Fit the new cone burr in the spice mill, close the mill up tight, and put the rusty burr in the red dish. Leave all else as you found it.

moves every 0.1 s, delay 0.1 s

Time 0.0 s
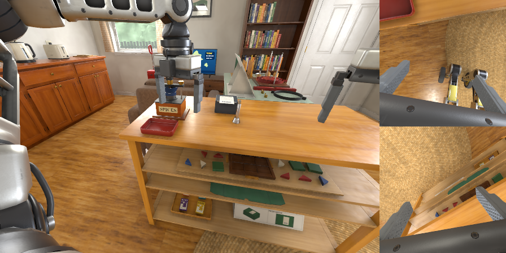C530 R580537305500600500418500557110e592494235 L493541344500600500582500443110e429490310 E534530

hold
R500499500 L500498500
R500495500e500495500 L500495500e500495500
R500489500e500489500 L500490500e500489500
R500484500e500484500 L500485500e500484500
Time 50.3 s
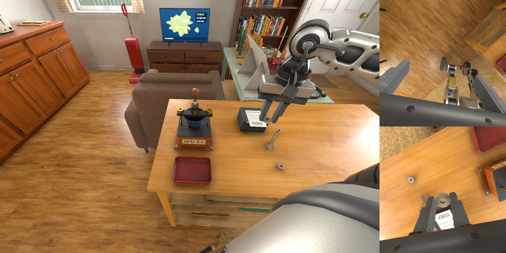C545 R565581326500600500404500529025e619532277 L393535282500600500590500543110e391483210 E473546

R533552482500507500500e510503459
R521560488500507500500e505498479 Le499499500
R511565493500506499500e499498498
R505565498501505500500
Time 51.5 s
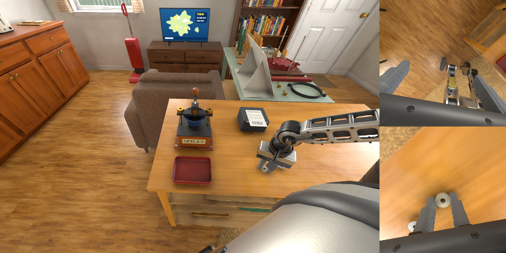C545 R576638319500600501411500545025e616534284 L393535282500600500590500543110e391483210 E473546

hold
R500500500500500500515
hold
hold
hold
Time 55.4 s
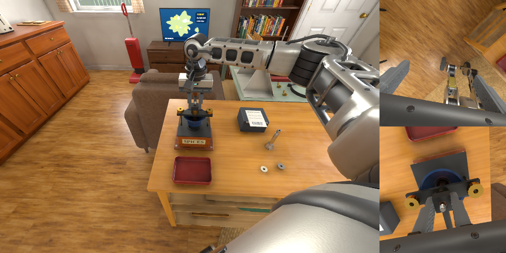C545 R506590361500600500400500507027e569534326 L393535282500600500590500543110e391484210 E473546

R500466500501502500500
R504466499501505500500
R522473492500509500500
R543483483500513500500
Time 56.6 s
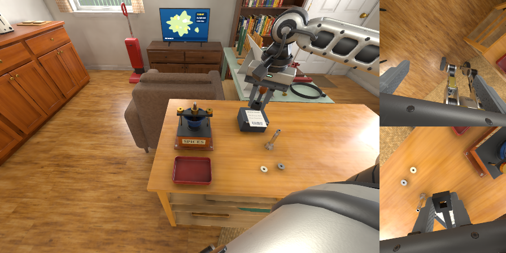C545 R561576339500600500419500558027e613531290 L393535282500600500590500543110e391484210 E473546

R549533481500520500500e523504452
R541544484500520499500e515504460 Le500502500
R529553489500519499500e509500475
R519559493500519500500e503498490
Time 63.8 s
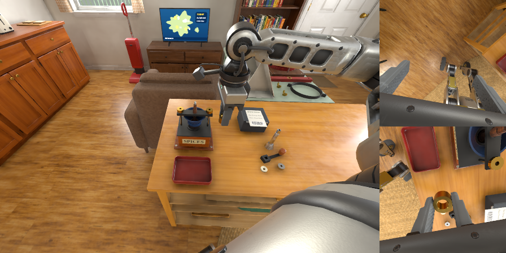C545 R530584326500600501500499600029e599532308 L393535282500600500590500543110e391483210 E473546

R512562482
R506567492500498500500e500512499
R502567497500498500500
R500563500500498500500
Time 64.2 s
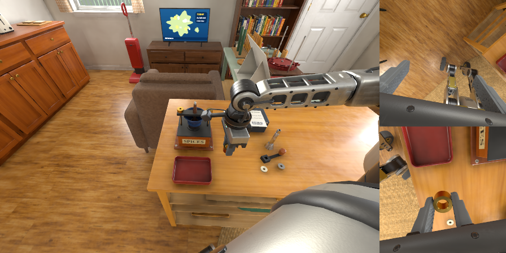C545 R533613321500600500497500600029e601538307 L393535282500600500590500543110e391483210 E473546

R500558500500498500500
R500546500
R500534500501499501500
R500523500
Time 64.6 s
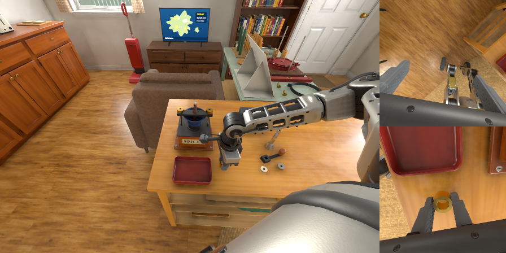C545 R533634321500600500495500600029e596545309 L393535282500600500590500543110e391483210 E473546

R500515500500500500500
R500507501
hold
R500500500
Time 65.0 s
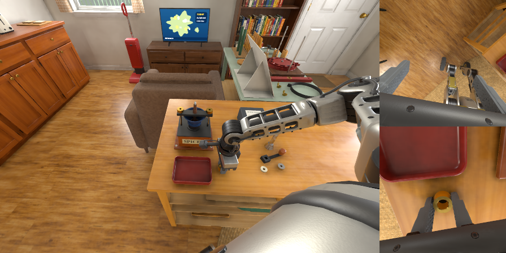C545 R533638321500600500495500600029e595547310 L393535282500600500590500543110e391483210 E473546

hold
R500500500500500500515
hold
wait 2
R500498500
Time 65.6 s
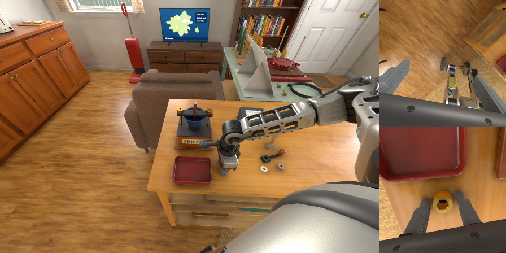C545 R533638321500600500495500600044e595547310 L393535282500600500590500543110e391483210 E473546

R500486500500502500500
R500471500500506500500
R500454500500522500500
R500442500500539500500
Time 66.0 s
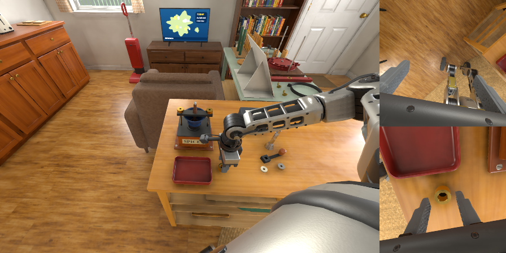C545 R533626321500600500510500600044e598543308 L393535282500600500590500543110e391483210 E473546

R499437501500547500500e513479492
R498437501500549500500e508480495
R495440504499550500500
R491445508499551500496
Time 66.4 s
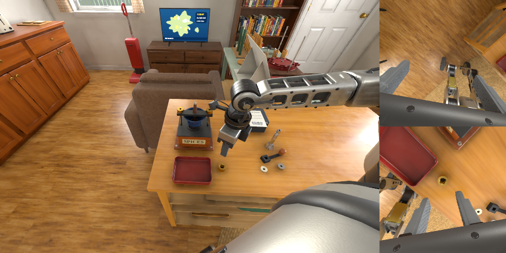C545 R532599322499600501573500568044e602535305 L393535282500600500590500543110e391483210 E473546

R486452514500551500500
R481459519500551499500
R475466524499551500500
R469473529500551500500e467490524
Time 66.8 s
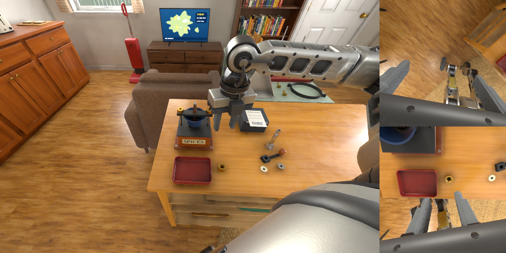C545 R524581330500600500600500499040e594532313 L393535282500600500590500543110e391483210 E473546

R464481534500551500500e461489525
R460488539500551500500
R457494543500550500500
R455499544501550500500
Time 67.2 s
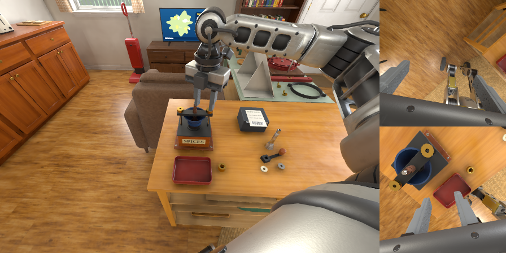C545 R508574346500600499572499430040e575528323 L393535282500600500590500543110e391483210 E473546

R455504543501550500500
R460511538501547500500
R476527524501536500500
R492541510501524501500
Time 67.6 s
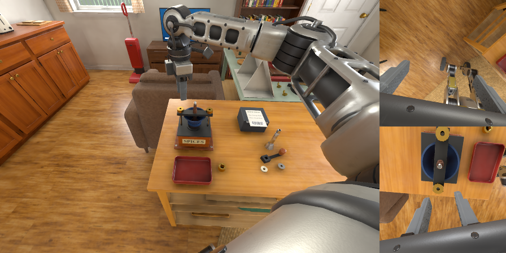C545 R492579362501600499514499401040e556529328 L393535282500600500590500543110e391483210 E473546

R500541503501512501500
R501532501
R500522500
R500515500
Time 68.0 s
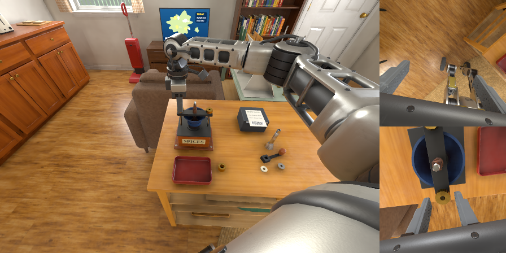C545 R492593362500600500503500400040e555536328 L393535282500600500590500543110e391483210 E473546

R500508500
R500502500500500500474
hold
hold
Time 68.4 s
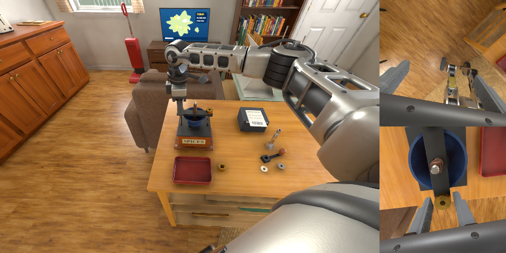C545 R492596362500600500503500400026e555537328 L393535282500600500590500543110e391483210 E473546

hold
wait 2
R500500500500475500500
R500500500500450500500e500497500
R500500500500441500500
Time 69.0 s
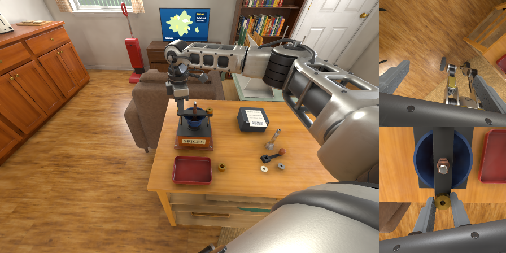C545 R492596362500600500538500408026e555537328 L393535282500600500590500543110e391483210 E473546

R500500500500440500500
R500500500500440500500
R500500500500440500500
R500500500500440500500
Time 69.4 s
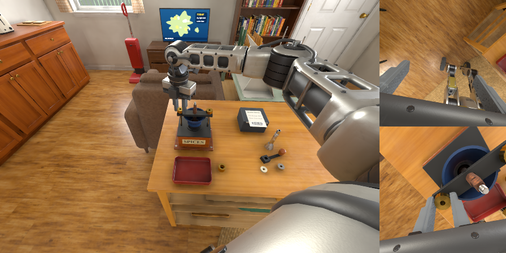C545 R492596362500600500596500472026e555537328 L393536282500600500590500543110e391483210 E473546

R500500500500440500500
R500500500500440500500
R500500500500440500500
R500500500500440500500
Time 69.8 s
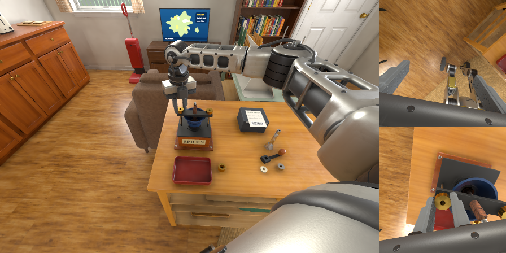C545 R492596362500600500582500557026e555537328 L393536282500600500590500543110e391483210 E473546

R500500500500440500500
R500500500500440500500
R500499500500440500500e501495500
R500499500500440500500
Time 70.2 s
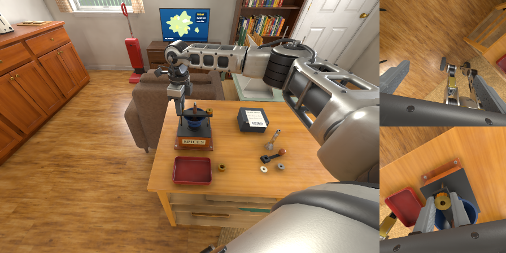C545 R492596362500600500507500600026e555535328 L393535282500600500590500543110e391483210 E473546

R500499500500440500500
R500499500500440500500
R500499500500440500500
R500499500500440500500
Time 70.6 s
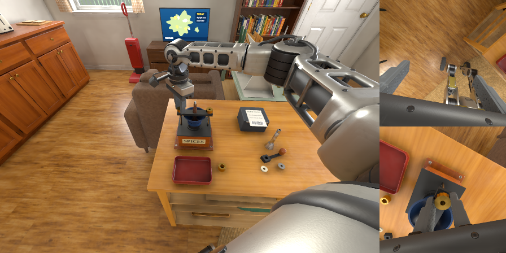C545 R492595362500600500426500568026e555535328 L393535282500600500590500543110e391483210 E473546

R500499500500440500500
R500499500500440500500
R500499500500440500500
R500499500500440500500
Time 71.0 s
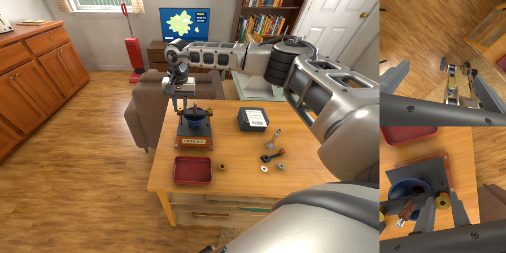C545 R492595362500600500401500485026e555535328 L393535282500600500590500543110e391483210 E473546

R500499500500444500510
R500499500500465500508
R500500500500487500500
hold
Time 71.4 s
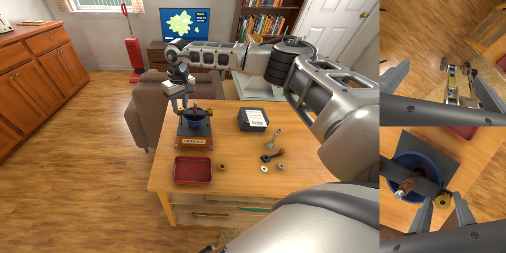C545 R492595362500600500423500436034e555535328 L393535282500600500590500543110e391483210 E473546

R500501500500504500500
R500500499500525500500e500498500
R500500499500547500500
R500500500500558500500
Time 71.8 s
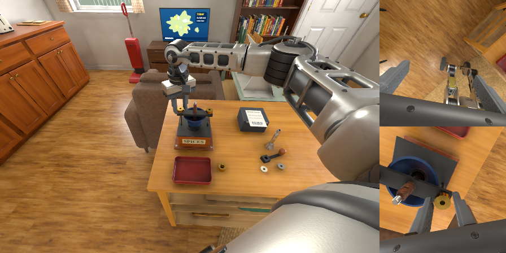C545 R492596362500600500406500467034e555536328 L393536282500600500590500543110e391483210 E473546

R500501500500560500500
R500500500500560500500
R500500500500560500500
R500500500500560500500e500498500
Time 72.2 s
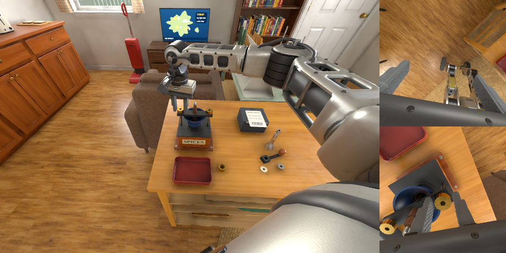C545 R492596362500600500415500553034e555536328 L393536282500600500590500543110e391483210 E473546

R500500500500560500500
R500499500500560500500
R500500500500560500500
R500500500501560500500
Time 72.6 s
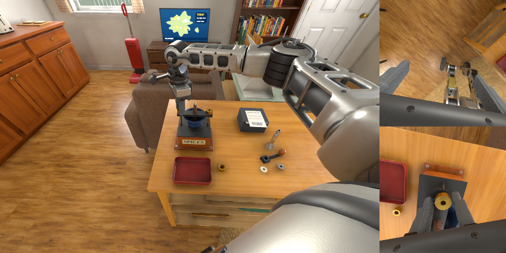C545 R492596362500600500488500599034e555536328 L393536282500600500590500543110e391483210 E473546

R500500500501560500500
R500500500500560500500
R500500500500560500500e500499500
R500500500500560500500
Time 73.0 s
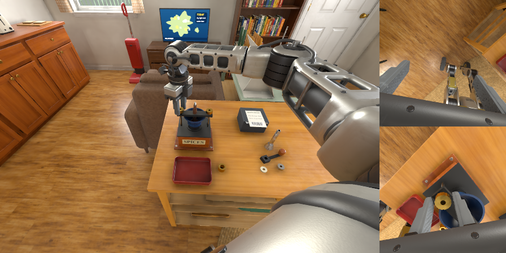C545 R492596362500600500570500571034e555536328 L393536282500600500590500543110e391483210 E473546

R500500500500560500500
R500500500500560500500
R500500501500560500500
R500500500500560500500e501497500
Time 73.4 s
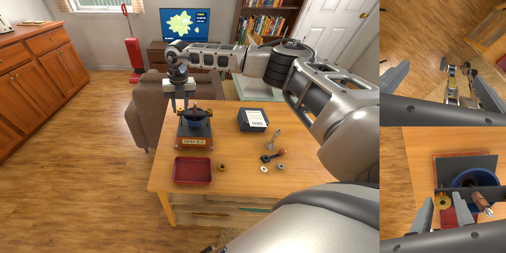C545 R492596362500600500599500489034e555537328 L393535282500600500590500543110e391483210 E473546

R500500500500560500500
R500499500500560500500
R500500500500560500500
R500501500500560500500
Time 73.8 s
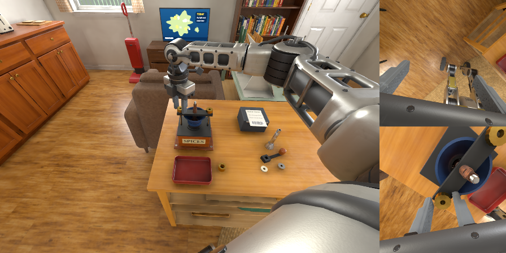C545 R492595362500600500554500416034e555535328 L393535282500600500590500543110e391483210 E473546

R500500500500556500487
R500500500500535500500
hold
R500500500500502500500
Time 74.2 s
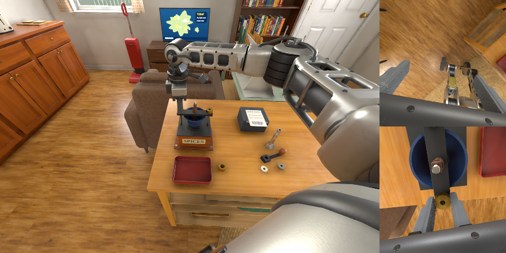C545 R492595362500600500503500400026e555536328 L393535282500600500590500543110e391483210 E473546

R500500500500496500500
R500500500500475500500
R500500500500453500500
R500500500500442500500
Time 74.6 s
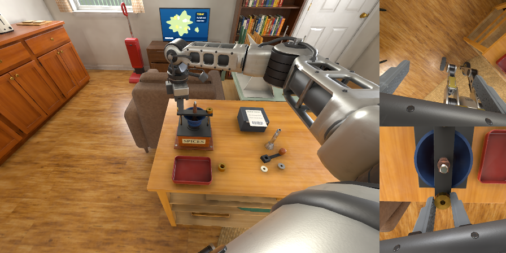C545 R492595362500600500538500407026e555536328 L393535282500600500590500543110e391483210 E473546

R500500500500440500500
R500500500500440500500
R500500500500440500500
R500500500500440500500
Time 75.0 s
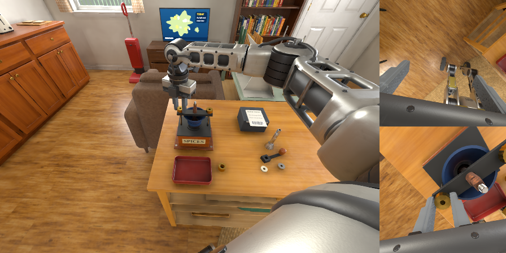C545 R492595362500600500596500472026e555536328 L393535282500600500590500543110e391483210 E473546

R500500500500440500500e500496500
R500500500500440500500
R500500500500440500500
R500500500500440500500
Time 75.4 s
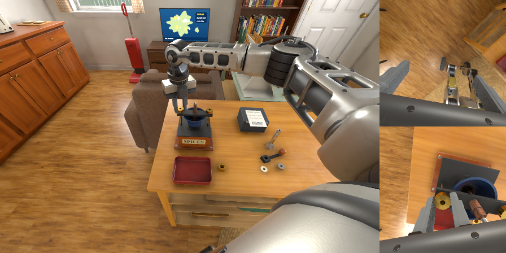C545 R492595362500600500582500557026e555535328 L393535282500600500590500543110e391483210 E473546

R500500500500440500500
R500500500500440500500
R500500500500440500500
R500500500500440500500
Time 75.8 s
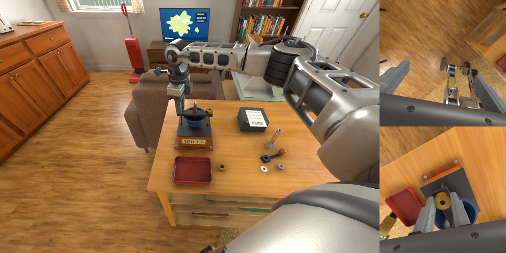C545 R492595362500600500507500600026e555536328 L393535282500600500590500543110e391483210 E473546

R500500500500440500500
R500500500500440500500
R500500500500440500500
R500500499500440500500
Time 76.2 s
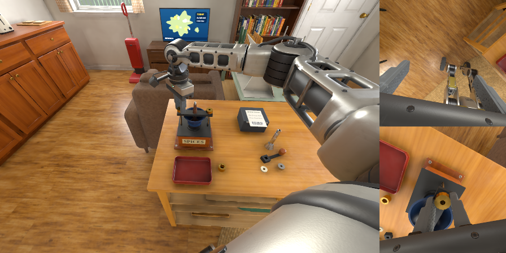C545 R492595362500600500426500568026e555536328 L393535282500600500590500543110e391483210 E473546

R500500499500440500500
R500500499500440500500e501495500
R500500499500440500500
R500500499500440500500
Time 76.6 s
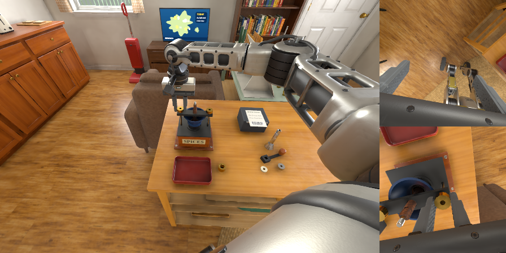C545 R492595362500600500401500485026e555535328 L393535282500600500590500543110e391483210 E473546

R500500500500444500500
R500500500500464500500
hold
R500500500500498500500
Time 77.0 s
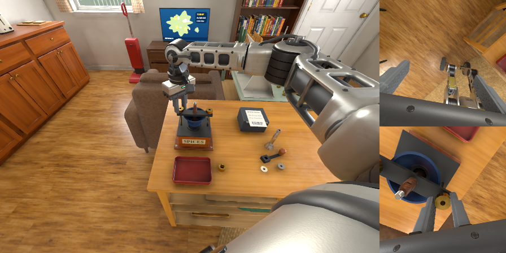C545 R492595362500600500423500436026e556535328 L393535282500600500590500543110e391483210 E473546

hold
R500500500500500500510
R500500500500500499508
R500500500500504500500
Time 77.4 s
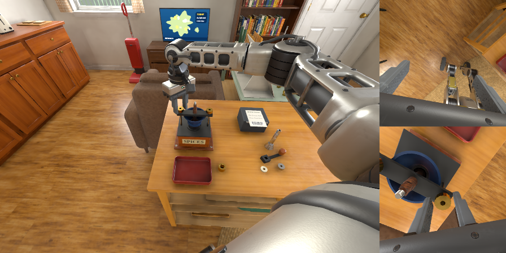C545 R492595362500600500423500436033e555535328 L393535282500600500590500543110e391483210 E473546

R500500500500525500500
R500500500500547500500
R500500500500558500500
R500500500500560500500
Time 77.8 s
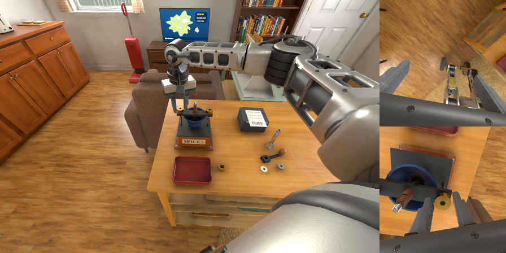C545 R492595362500600500401500489034e555535328 L393535282500600500590500543110e391483210 E473546

R500500500500560500500
R500500500500560500500
R500500500500560500500
R500500500500560500500
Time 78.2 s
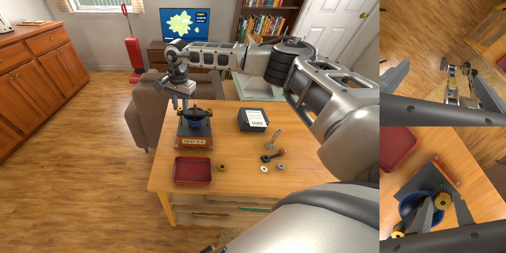C545 R492595362500600500429500571034e555536328 L393535282500600500590500543110e391483210 E473546

R500500500500560500500e500498500
R500500500501560500500
R500500500501560500500
R500500500500560501500
